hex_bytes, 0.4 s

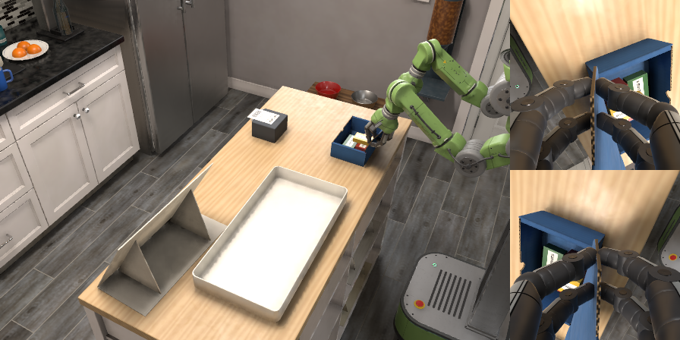R 556 1097 1710, -33 95 1, 92 32 -21, 0, tips 19 -4 146, 18 9 146, -18 7 146, -18 -6 146. L 429 1098 1487, -17 94 28, -64 -32 70, 0, tips 18 6 146, 18 -8 146, -18 -6 146, -18 7 146. Base. Camera 2133, 0 64 77, 100 1 0

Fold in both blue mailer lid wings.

7EB7B87FC7B6821463FFA8008008008008008008008008008008008007F484A7FB858826BA3FF0800800800800800800800800800800800800800800800
